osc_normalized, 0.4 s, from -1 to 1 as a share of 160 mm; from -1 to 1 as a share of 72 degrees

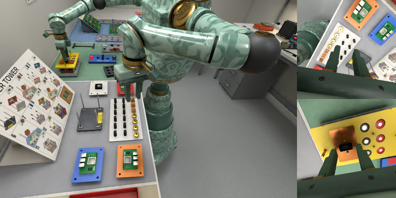R 560 -245 967, -1 0 -100, -15 -99 0, 41. L 293 391 1124, 0 -1 -100, 98 19 0, 28. Base. Camera 407 806 1488, -29 -70 -65, -95 31 9

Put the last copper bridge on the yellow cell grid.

[-0.362, -0.298, 0.104, -0.002, 0.003, 0.043, 0.25, 0.000, 0.000, 0.000, 0.000, 0.000, 0.000, 0.50, 0.000, 0.000, 0.000]
